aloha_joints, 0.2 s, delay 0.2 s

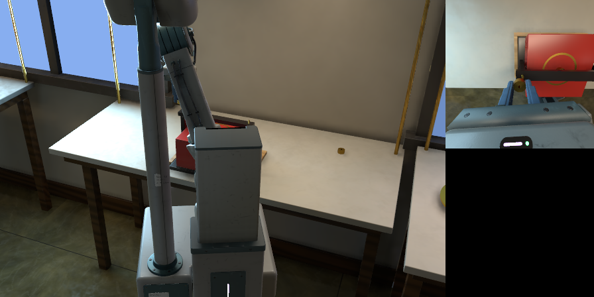R joints -41 28 -40 90 19 69 -163, 570 109 233, 0 0 -100, -34 -94 0, 25. Torso joints 420. Base. Camera -1002 67 939, 86 -6 -50, -7 -100 0
[-0.713, 0.495, -0.706, 1.576, 0.337, 1.197, -2.848, 0.23, 0.420, 0.000, 0.000, 0.000]

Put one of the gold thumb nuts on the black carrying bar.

[-0.693, 0.506, -0.697, 1.607, 0.343, 1.158, -2.871, 0.00, 0.420, 0.000, 0.000, 0.000]
